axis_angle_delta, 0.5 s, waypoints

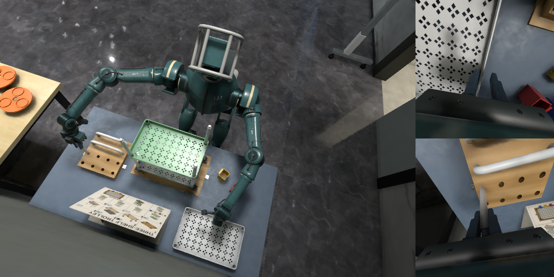R 516 -604 781, 26 0 -97, 0 100 0, 16. L 624 255 708, 0 -1 -100, -100 1 0, 26. Base. Camera 763 111 1949, -42 -3 -91, -30 95 10

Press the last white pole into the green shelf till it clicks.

right position: -0.3 1.0 8.0; rotation: 0.47 -0.51 0.71 0.3; gripper: 0.0
left position: 0.0 0.0 0.0; rotation: 0.79 -0.60 0.13 0.6
base: 0.0 0.0 0.0
